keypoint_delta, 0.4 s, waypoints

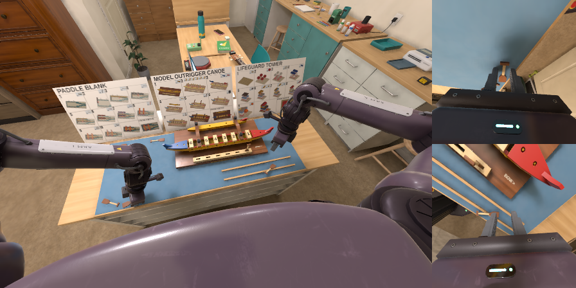R 269 557 352, 0 100 0, 56 0 83, 30. L -355 657 138, -41 89 -20, 44 0 -90, 25. Base. Camera 684, 0 84 54, 100 0 0

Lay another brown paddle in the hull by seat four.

R501500499498500502498500501 L501500500489500522511500478 B500500500
